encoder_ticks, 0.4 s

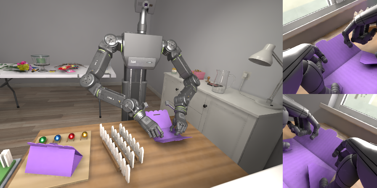R joints 34 28 -63 88 25 -27 46, 544 -3 13, 13 44 -89, 89 34 30, 33, tips 13 7 91, 13 69 92, 5 37 62, -8 34 55, -18 33 50. L joints 26 36 -54 96 14 -31 57, 540 80 15, 21 -40 -89, -94 16 -30, 31, tips 13 -9 91, 13 -69 91, 5 -37 62, -9 -33 56, -18 -33 50. Torso joints 719. Base. Camera 1037 -229 424, -91 24 -35, 23 97 7
2438,2366,1333,3045,2329,1744,2567,33,13,7,91,13,69,92,5,37,62,-8,34,55,-18,33,50,2343,2456,1429,3139,2202,1699,2701,31,13,-9,91,13,-69,91,5,-37,62,-9,-33,56,-18,-33,50,719,0,0,2048

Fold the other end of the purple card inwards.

2466,2471,1320,3136,2390,1738,2574,32,13,8,91,13,69,92,5,37,62,-8,33,55,-18,33,50,2338,2450,1430,3129,2192,1710,2701,32,12,-8,91,13,-69,91,5,-36,63,-8,-34,55,-17,-33,51,720,0,0,2048
